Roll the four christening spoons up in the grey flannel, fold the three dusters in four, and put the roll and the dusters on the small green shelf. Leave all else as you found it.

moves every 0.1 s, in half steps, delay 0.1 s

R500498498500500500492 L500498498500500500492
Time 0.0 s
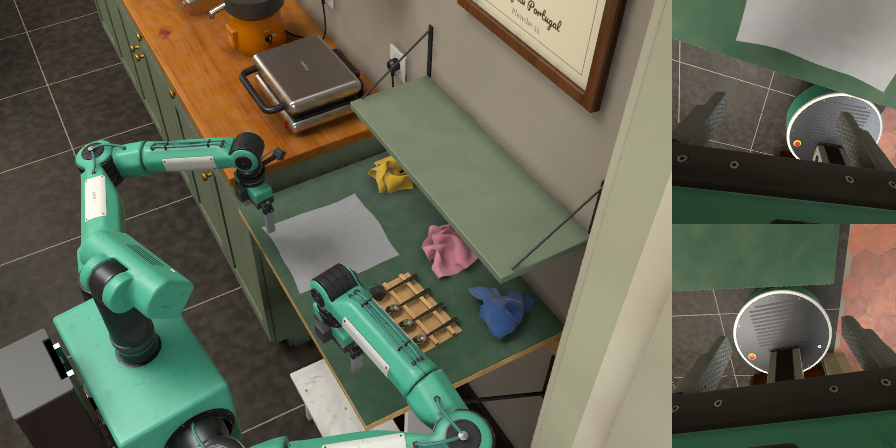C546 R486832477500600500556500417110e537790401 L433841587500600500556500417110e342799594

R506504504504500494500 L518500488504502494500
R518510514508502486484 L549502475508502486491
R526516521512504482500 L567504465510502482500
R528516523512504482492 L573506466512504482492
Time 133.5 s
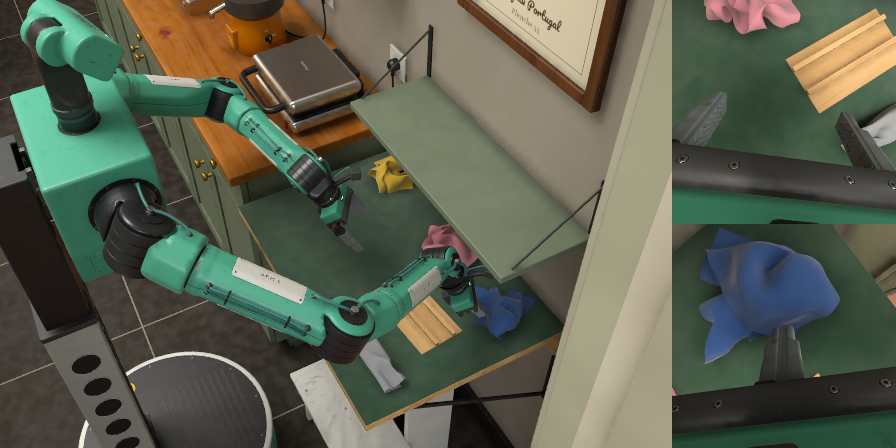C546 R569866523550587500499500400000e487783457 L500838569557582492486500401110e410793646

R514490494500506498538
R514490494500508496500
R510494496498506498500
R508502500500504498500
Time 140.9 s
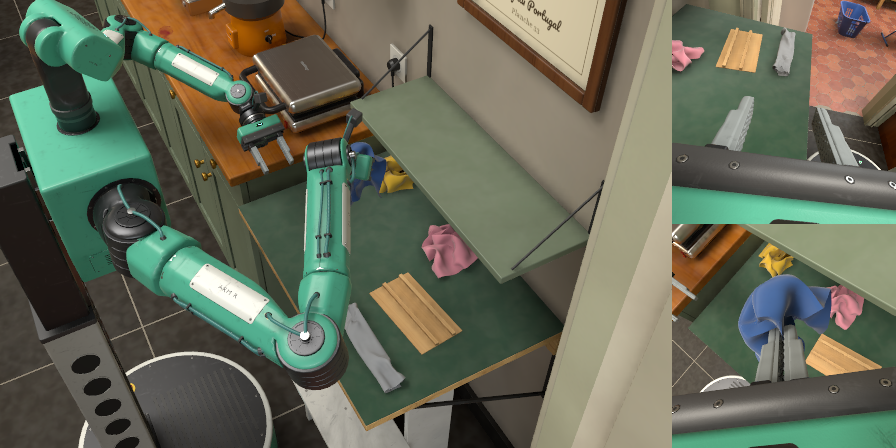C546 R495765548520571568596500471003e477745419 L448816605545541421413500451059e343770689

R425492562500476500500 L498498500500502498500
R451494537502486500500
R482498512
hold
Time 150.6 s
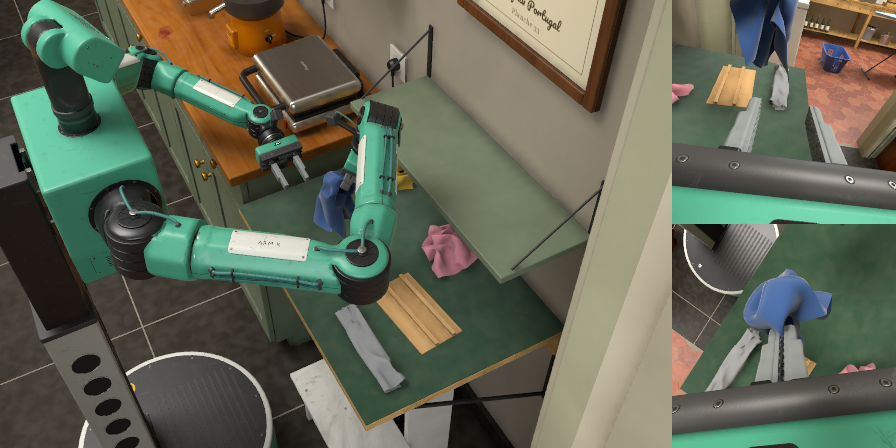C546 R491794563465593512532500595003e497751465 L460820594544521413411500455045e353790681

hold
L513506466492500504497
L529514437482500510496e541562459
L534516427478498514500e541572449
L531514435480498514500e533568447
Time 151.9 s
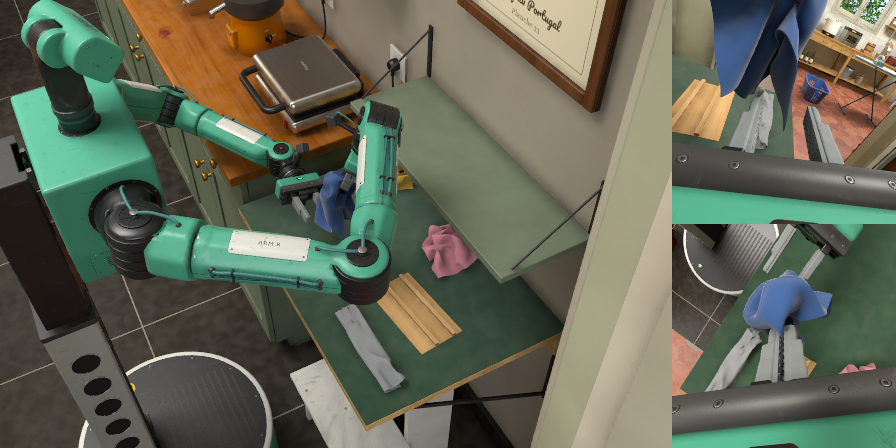C546 R491794562465593512532500595003e497751465 L473824567544507410413479456041e369809663

L502498490
hold
hold
hold
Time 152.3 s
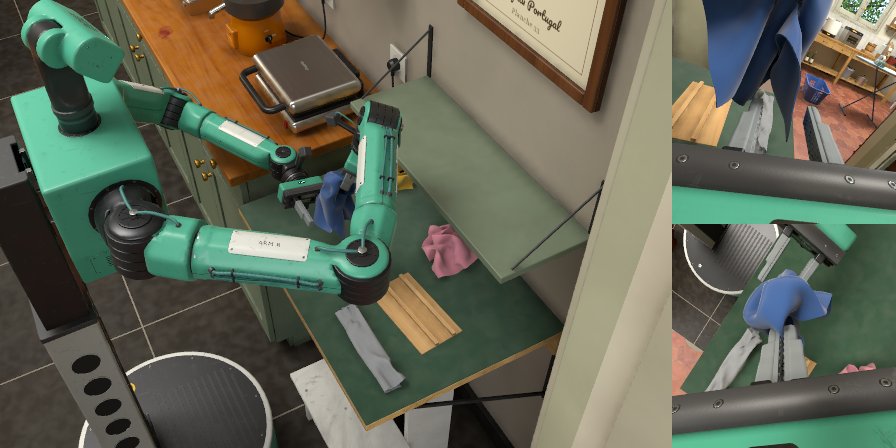C546 R491794562465593512532500595003e497751465 L475824564544507410413479456041e372810662

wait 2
L498504494500500500496
L500508488500500500493e510504494
L500508488
L500504494
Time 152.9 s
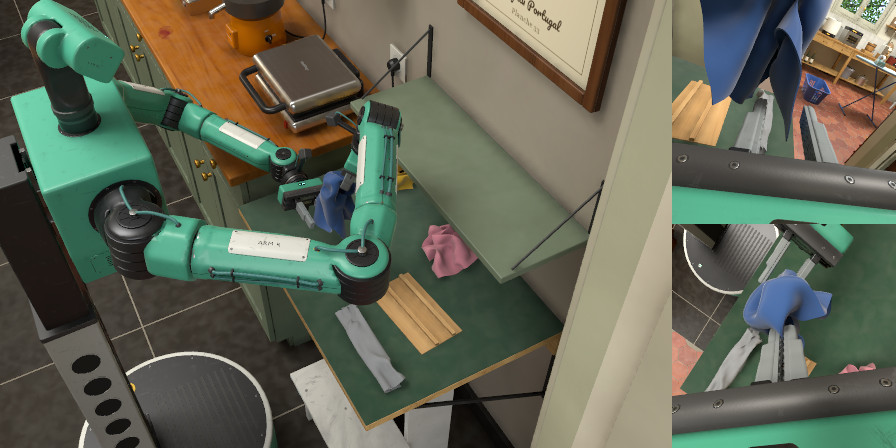C546 R491794562465593512532500595003e497751465 L475825563544507410413479456034e372810661

R498498500 L498502498
hold
L498500500500500500483
hold
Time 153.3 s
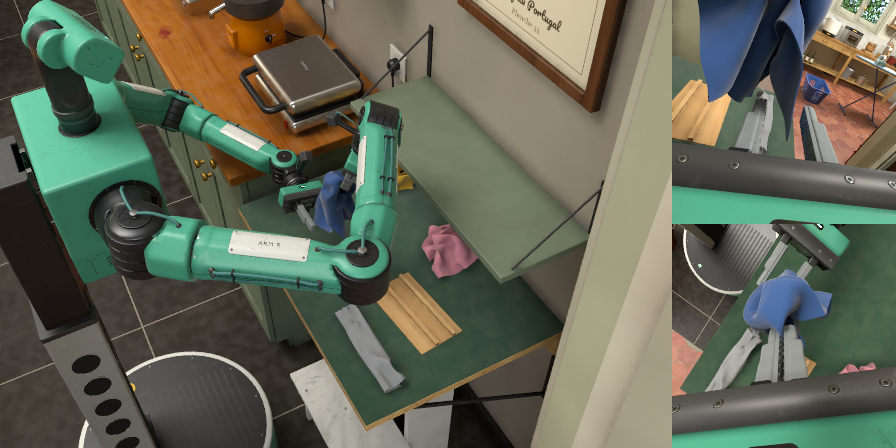C546 R491794562465593512532500595003e497751465 L475826562544507410413479456034e373811661

hold
hold
L498498498500500500483
hold
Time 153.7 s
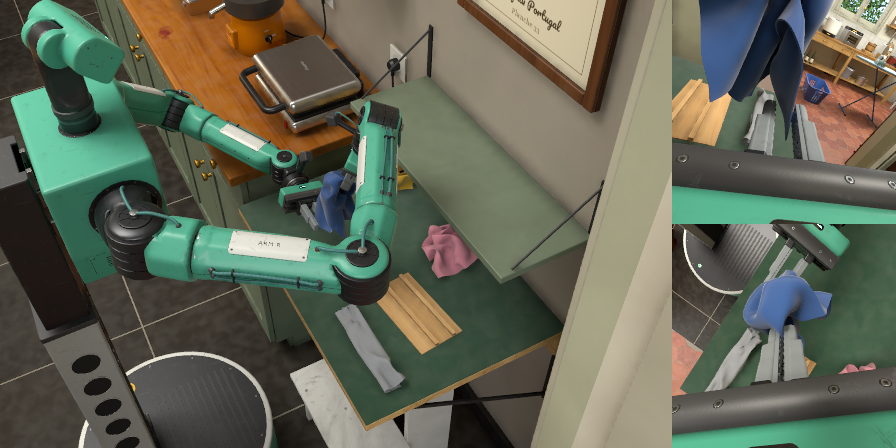C546 R491794562465593512532500595003e497751465 L475826562544507410413479456007e373811661

hold
L498498500
hold
hold
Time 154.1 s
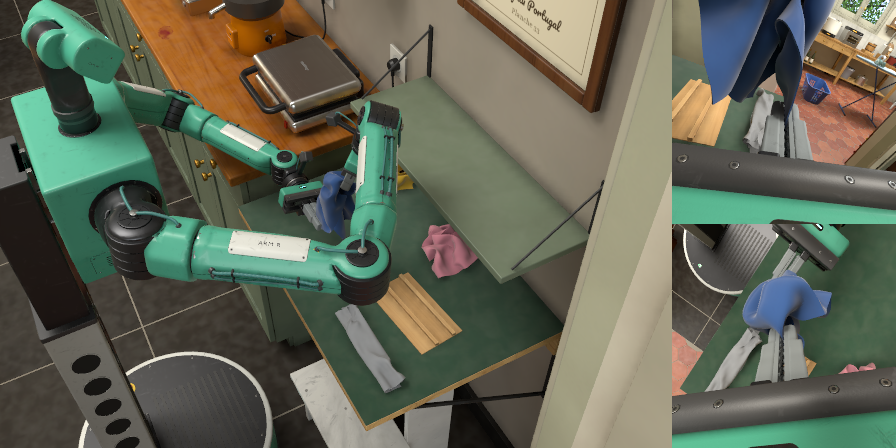C546 R491794562465593512532500595003e497751465 L475826562544507410413479456002e373811661

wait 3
R496508490502506504500 L494466510514502502500
R494518482504514508500 L488436520526502505500
R494520478506518510500 L488428522532504505500e548356577
R494518478506516510500 L488432520532504505500e553346561
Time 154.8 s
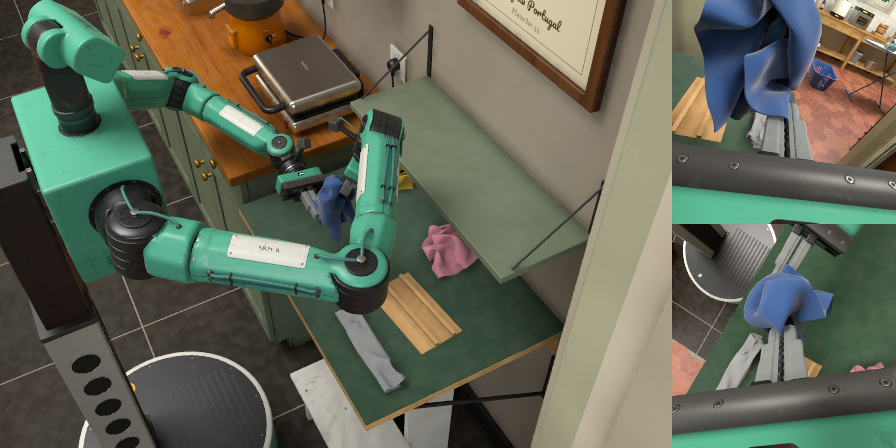C546 R490797560462591516538499592003e496753461 L474817565543519412413483454002e377799669

R495518476506516510500 L490436520532504505500e549342545
R497516476506516510500 L490440518532504505500e545340529
R496514478506516510500 L490442516532504505500
R498512478504516508500e489506468 L490444514532504505500
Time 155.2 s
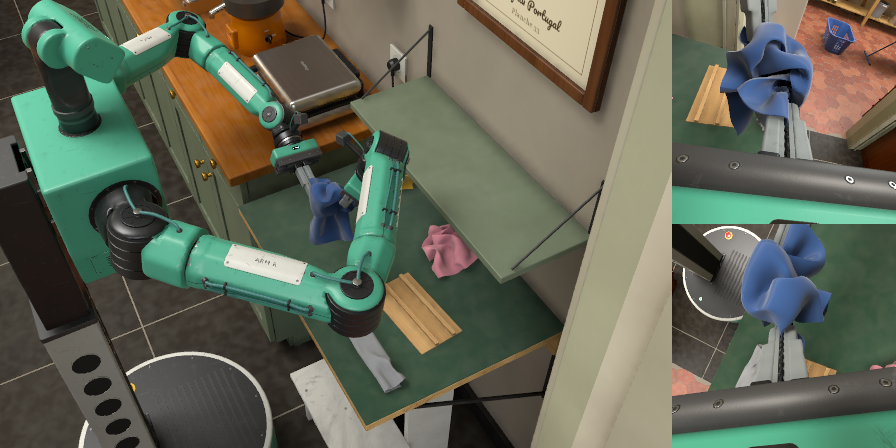C546 R490801555457587525549499587003e493757452 L472804569540541418412491453002e387764680

R498512478504516508500 L492446512532504505500
R498510478506518510510 L492450510532504505500
R498508478508518510508 L492456510530504507500
R500506478508516510523 L494456508528502507500
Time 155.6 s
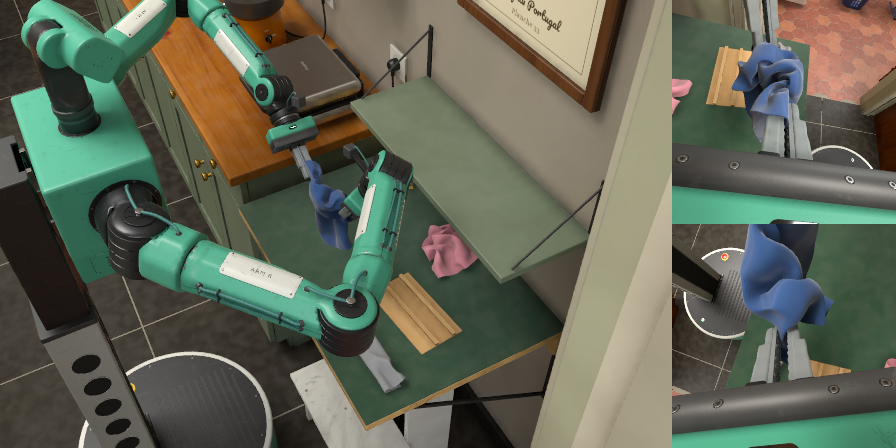C546 R490804550455583534560500580013e490759444 L470793572536560429411498454002e392733678

R502504478508516512500 L496460506524500509500
R502504478510516512529 L496464506522500510500
R502504478514516512500 L496468504520500510500e513446472
R503508476516516512504 L496468502520502508500e513444468
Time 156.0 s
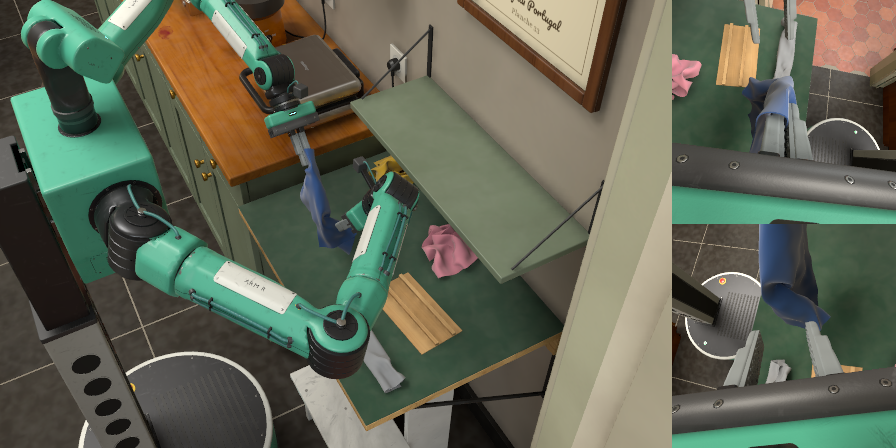C546 R491805545453576546570500572043e486761435 L470785574531574441411500454002e394716673

R501516474518516514500 L496470498520502508500e515452468
R501524472520518514504 L496470498520500510500
R501532472522518514500 L498472500520500510500
R497538472522518516505 L498472500520500508500
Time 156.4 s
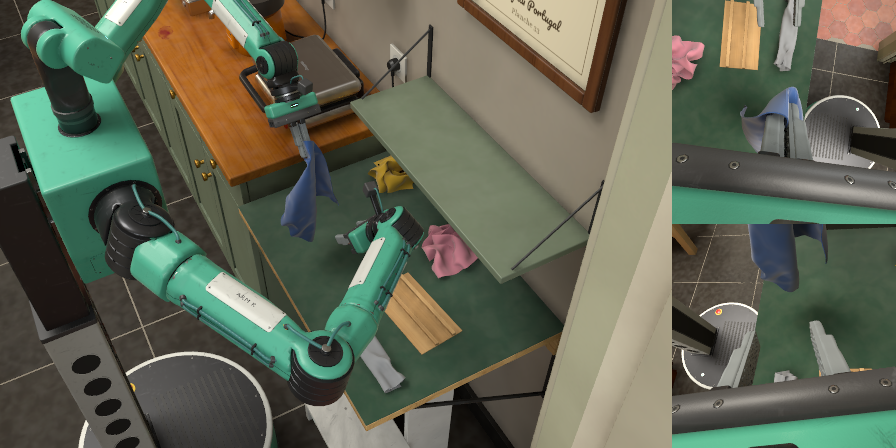C546 R492809539453563562579498562051e479764424 L470778574524585452411500455002e396704666

R497544472522518516500 L498474502520500508500
R497548470522518514504 L496476502520500510500
R497554468522518514500e471522475 L496478502520500510500
R497556470520516514500e474522481 L498478502520500508500
